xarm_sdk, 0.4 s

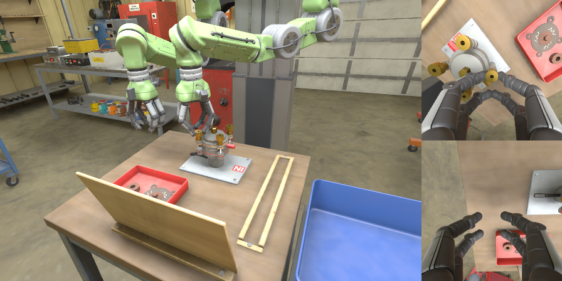R 452 -219 946, 0 0 -100, -1 100 0, 32, tips 18 -24 146, 18 24 147, -18 24 146, -18 -24 147. L 434 -47 956, 0 0 -100, 77 -64 0, 17, tips 19 16 146, 18 -17 146, -18 -5 143, -18 6 143. Base. Camera 973 296 1251, -77 -42 -47, -45 89 -5
right.set_servo_cartesian([451.6, -218.9, 946.5, -179.9, -0.1, -179.7])
right.set_gripper_position(215)
right.move_thumb(18.4, -24.1, 146.4)
right.move_index(18.4, 23.9, 146.6)
right.move_middle(-18.4, 23.6, 146.2)
right.move_ring(-18.4, -23.8, 146.8)
left.set_servo_cartesian([433.7, -47.0, 955.7, -180.0, 0.0, 50.0])
left.set_gripper_position(112)
left.move_thumb(18.5, 16.1, 146.5)
left.move_index(18.4, -16.5, 146.5)
left.move_middle(-18.4, -5.3, 143.5)
left.move_ring(-18.4, 6.3, 143.4)
base.move(0.0, 0.0, 0.0)

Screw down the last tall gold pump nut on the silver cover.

right.set_servo_cartesian([451.5, -219.0, 946.6, -179.9, -0.1, -179.7])
right.move_thumb(18.7, -24.5, 146.9)
right.move_index(18.4, 24.4, 146.8)
right.move_middle(-18.4, 23.8, 146.1)
right.move_ring(-18.4, -23.7, 146.9)
left.set_servo_cartesian([428.5, -39.1, 956.9, -180.0, 0.1, 20.5])
left.set_gripper_position(11)
left.move_thumb(18.6, 7.1, 143.5)
left.move_index(18.4, -3.6, 141.5)
left.move_middle(-18.4, -0.4, 141.6)
left.move_ring(-18.4, 1.4, 141.4)
base.move(0.0, 0.1, 0.0)
